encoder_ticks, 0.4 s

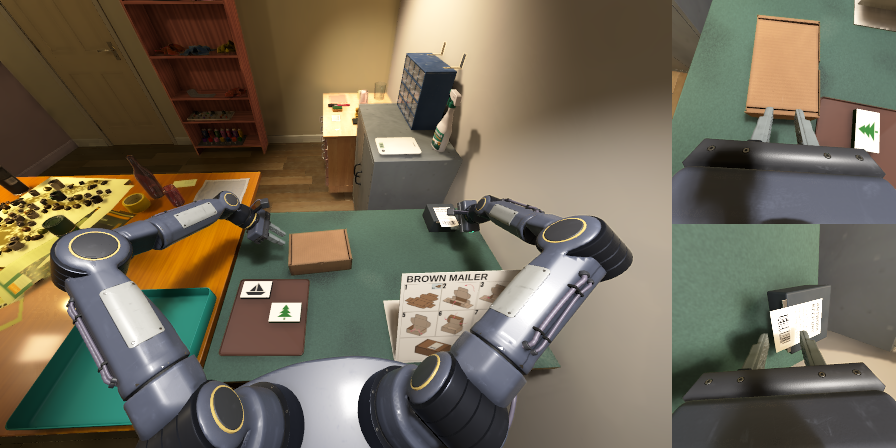R joints 47 50 21 66 -23 28 -113, 614 -545 113, 54 -5 -84, 84 -7 54, 44. L joints 29 58 39 75 -17 56 -85, 574 134 144, 1 -61 -79, -100 -1 0, 30. Torso joints 519. Base. Head -6 48. Camera 52 -9 781, 66 -7 -74, -10 -99 0
2586,2611,2282,2802,1782,2363,762,44,2377,2703,2491,2906,1851,2688,1082,30,519,0,0,2048,1980,2593

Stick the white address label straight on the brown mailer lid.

2580,2652,2285,2758,1778,2368,749,44,2376,2703,2491,2906,1851,2688,1082,30,519,0,0,2048,1982,2593
